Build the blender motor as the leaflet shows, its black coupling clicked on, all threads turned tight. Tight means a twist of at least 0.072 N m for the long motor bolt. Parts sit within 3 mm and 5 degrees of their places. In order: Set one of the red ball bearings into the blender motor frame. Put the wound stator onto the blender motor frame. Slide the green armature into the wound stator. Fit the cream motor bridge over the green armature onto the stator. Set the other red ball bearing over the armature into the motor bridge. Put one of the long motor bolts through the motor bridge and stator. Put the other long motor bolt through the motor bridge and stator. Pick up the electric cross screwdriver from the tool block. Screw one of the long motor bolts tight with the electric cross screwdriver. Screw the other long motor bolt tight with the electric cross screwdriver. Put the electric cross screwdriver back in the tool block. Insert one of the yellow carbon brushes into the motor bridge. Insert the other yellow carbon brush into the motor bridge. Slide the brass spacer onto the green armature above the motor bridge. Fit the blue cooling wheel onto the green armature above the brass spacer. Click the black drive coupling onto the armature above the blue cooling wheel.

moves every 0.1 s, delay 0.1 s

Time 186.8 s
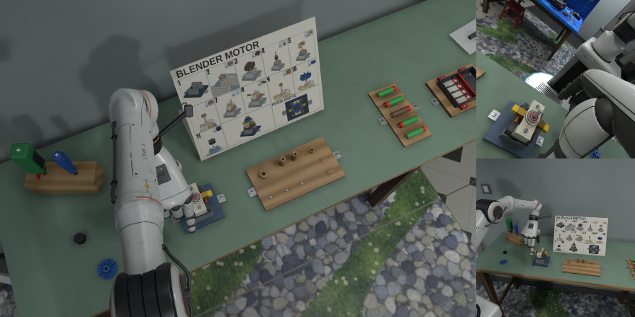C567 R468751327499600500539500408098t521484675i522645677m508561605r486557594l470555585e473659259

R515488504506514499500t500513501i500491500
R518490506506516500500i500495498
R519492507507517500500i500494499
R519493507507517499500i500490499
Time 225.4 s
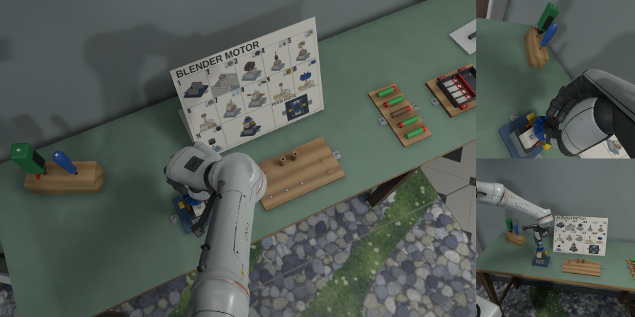C567 R476744331502600501421501561019t521546676i534586677m508588677r486561580l469559572e494626225

R500503499
R500502499
hold
hold
Rt503529489i497486495m500486494
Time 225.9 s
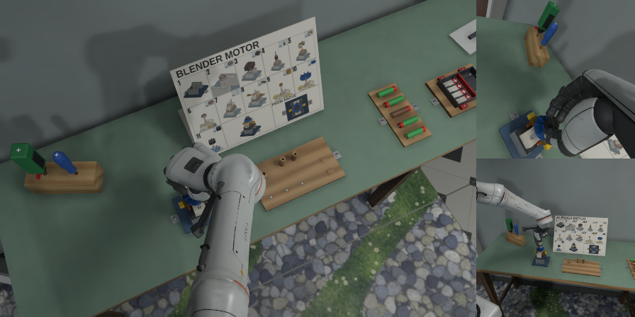C567 R476745331502600501421501561019t521546676i534586677m508588677r486561580l469559572e494626226

R500503499t505539484i496480493m500481491l501500501
R500506499t505540483m499480491
R500508499t505541483m499480491
R500509498i497479492
R500510499t505540483
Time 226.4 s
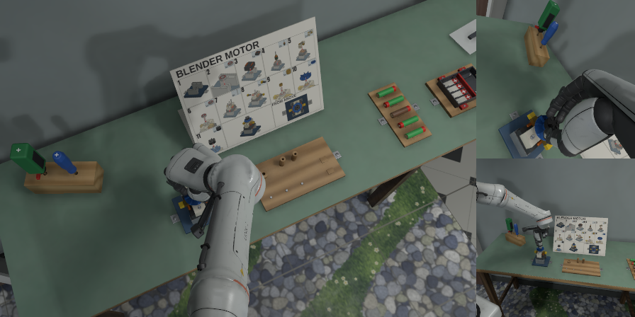C567 R476745331502600502421501561018t521547676i533586677m508587677r486561580l469560572e494627226

R500511499
R500511498
R500512498i495481493
R500513498
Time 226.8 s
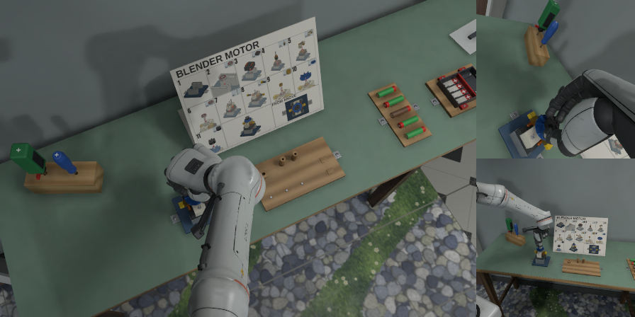C567 R476746331502600502421501561018t522547676i535585677m509587677r486561580l469560573e495627227

hold
R500511499
R500511499
R500512499
R500513499
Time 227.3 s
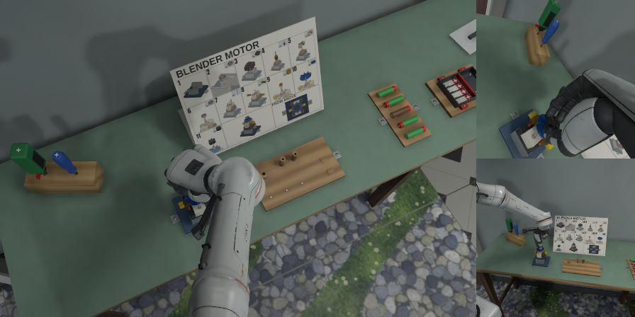C567 R476747331502600502421500561018t522547676i534586677m509587677r486561580l469560573e495627227

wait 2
R500503500
R500505499t504536485i497482494m499483493
R500505499t503533487i497484494m499484493
R500502498t503531488i497485495m500486494
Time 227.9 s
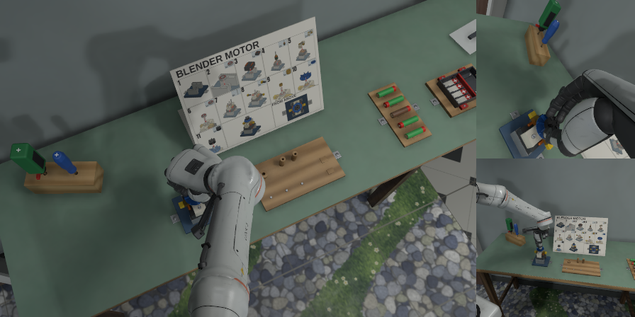C567 R476747331502600502421501561018t522547676i534586677m508587677r486561580l469560573e495627227

R500499499t503529489i497486495
R500497499t502528490
R500497499t502527491m500487495
Rt502526491i498486496
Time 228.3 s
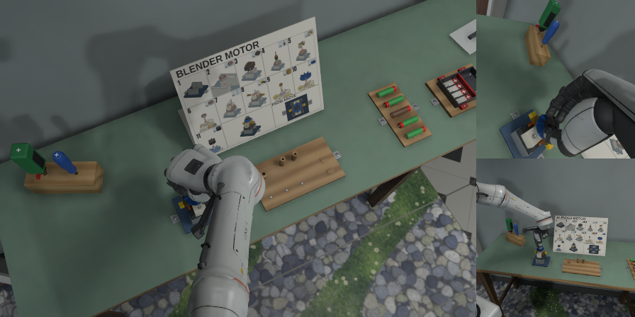C567 R476747331502600501421501561019t522547676i534586678m508587677r486561580l469560573e494627227

Ri498487496
hold
Rt502525491
hold
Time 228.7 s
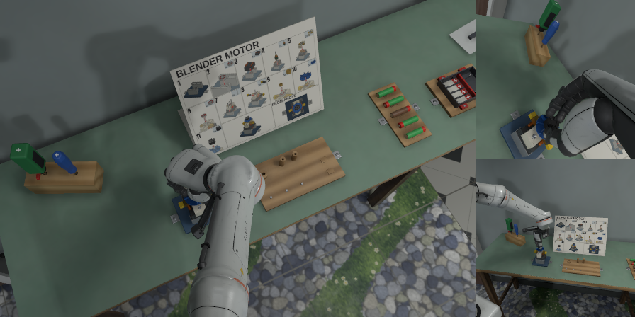C567 R476747331502600501421501561019t522546676i534586678m509588677r486561580l469560573e494627227

Rt501519494i498490497m500490496
R501500499t500506498i499497499m500497499
R501501499t500499500i500501500m500501500
R500501499t500499500i500501500
Rt500499500i500502500m500502500
Rt500499500i500503500m500503500
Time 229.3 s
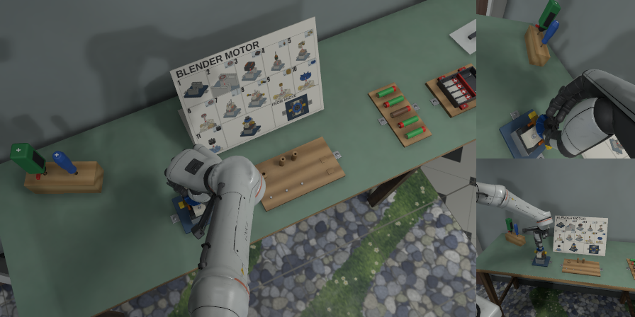C567 R476747331502600501421501561023t522544676i535588678m509589678r486561580l469560573e495627227

Rt500495500i500507500m500506500r500499502l500499502
Rt500493500i499507500m500507500r500498506l500500504
Rt500495500i499504500m500504500r500498504l500499505
Rm500501500r500498509l502496506
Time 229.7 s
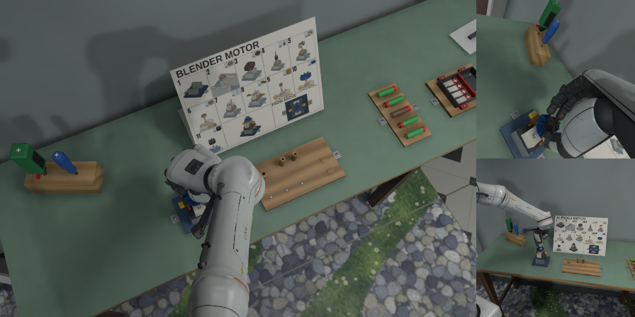C567 R476747331502600501421501561033t522540676i534594678m509594678r486560582l469559574e495627227

R501497499l501497507
R501489499r500499506
R500479498r500500503
R501470491r500500503l501500502
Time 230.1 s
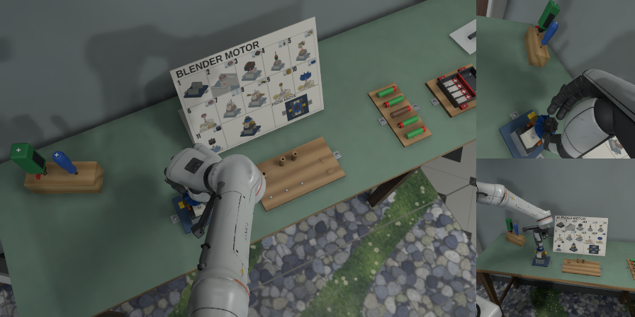C567 R476744331502600501421501561037t522537676i534595678m509596678r486557592l469556583e494627226

R502466482
R503469472
R503475465
R503480465
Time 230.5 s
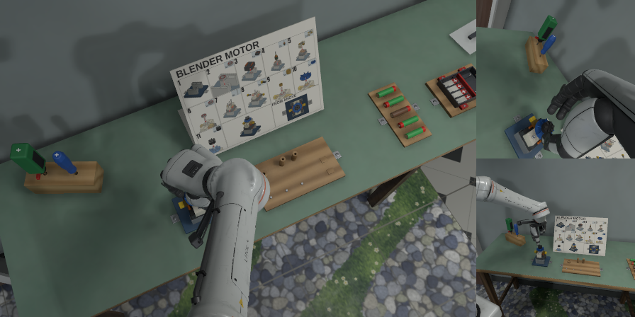C567 R477731322502600502421501561037t522537676i534595678m509596678r486558594l470556584e493622215

R503484470
R503488475
R502491481
R501495490
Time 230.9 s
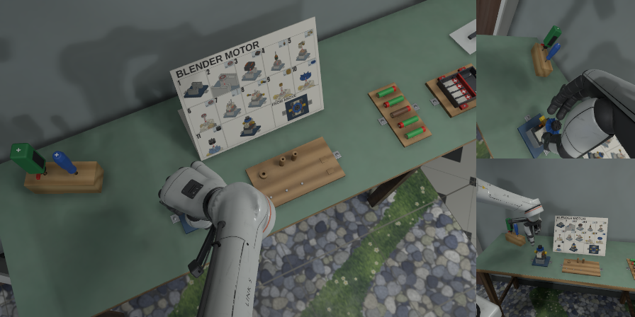C567 R478724310502600502421500561036t522537676i534595678m509596678r486558594l470556584e492618200

R500498497
hold
hold
hold
